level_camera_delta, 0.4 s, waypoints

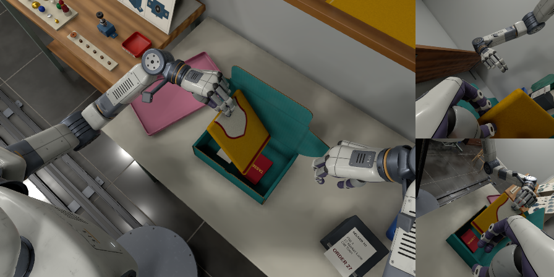R 231 665 178, 0 100 0, -91 0 41, 26, tips 15 26 125, 23 67 125, 6 67 126, -10 40 66, -22 39 60. L 9 721 385, 66 65 -38, -55 76 35, 9, tips 16 -30 124, 24 -54 125, 8 -54 125, -10 -43 56, -22 -42 51. Base. Camera 1760, -5 92 39, 100 6 0

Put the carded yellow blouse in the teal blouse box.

R500500500500500500499t500500500i500499500r500500500l501500500 L534572480489500484491t500469487i498511495m497514493r500500500l500500500 B500500500
